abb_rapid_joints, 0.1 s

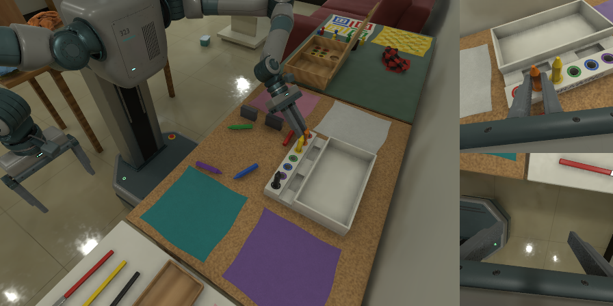R joints 21 118 -28 133 -74 69 -152, 330 -504 140, 0 0 -100, 0 -100 0, 128. L joints 92 34 -108 109 -146 57 -96, 753 101 72, 74 -19 -64, -25 -97 0, 18. Torso joints 573. Base. Camera 891 -577 711, -36 55 -76, 83 55 0
T_ROB_R: MoveAbsJ [20.5,117.6,-28.2,132.9,-73.8,69.0,-151.7], vmax, fine, tool0;
T_ROB_R: g_MoveTo 128.0;
T_ROB_L: MoveAbsJ [92.4,34.0,-107.6,108.7,-146.1,57.5,-96.1], vmax, fine, tool0;
T_ROB_L: g_MoveTo 17.8;
Set_torso [573.4];
Set_base [0.0,0.0,0.0];

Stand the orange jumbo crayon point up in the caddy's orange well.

T_ROB_L: MoveAbsJ [92.5,34.1,-107.6,108.9,-146.1,57.6,-96.1], vmax, fine, tool0;
T_ROB_L: g_MoveTo 32.8;
Set_base [0.0,-0.1,0.0];
